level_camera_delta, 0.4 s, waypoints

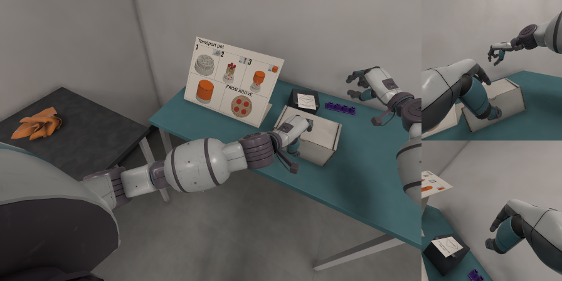R 542 459 650, -7 67 74, -17 -74 65, 11, tips 22 36 153, 23 80 155, 9 54 93. L 318 531 440, 58 78 24, -45 56 -70, 49, tips 21 -11 153, 21 -106 155, 8 -54 93. Base. Head 29 50. Camera 674, 0 77 64, 100 0 0

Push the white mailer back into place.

R500501500500500500499t500500500i500500500 L552491582458493537512t500508500i500493500m500500500 B500500500 E497500
